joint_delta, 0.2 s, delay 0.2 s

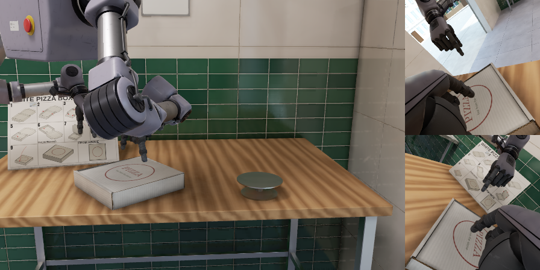R joints -44 38 136 -117 62 118, 146 -144 175, 2 9 -100, 21 97 9, 72, tips 15 -12 123, 26 105 124, 5 44 75, -11 40 66, -27 37 59. L joints -29 35 128 -109 80 106, 187 163 174, 0 -9 -100, 4 100 -9, 71, tips 15 12 123, 26 -105 125, 5 -43 75, -11 -40 66, -27 -38 59. Torso joints 567. Base. Camera -556 -1038 506, 72 65 -24, 67 -74 0

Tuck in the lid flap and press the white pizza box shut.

done
